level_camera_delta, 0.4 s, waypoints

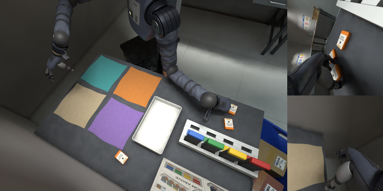R -513 691 531, 0 100 0, -88 0 -48, 96, tips 15 -12 123, 21 106 124, 4 106 125, -13 107 122, -28 104 102. L 403 871 387, 15 87 48, -95 -1 32, 40, tips 15 -9 125, 16 -84 126, 6 -44 74, -10 -40 66, -21 -39 60. Base. Camera 891, -5 88 48, 100 6 0

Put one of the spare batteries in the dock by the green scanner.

R500500500 L500505500500500500498t500496500i500504500m500500501r500500501l500500500 B500500500
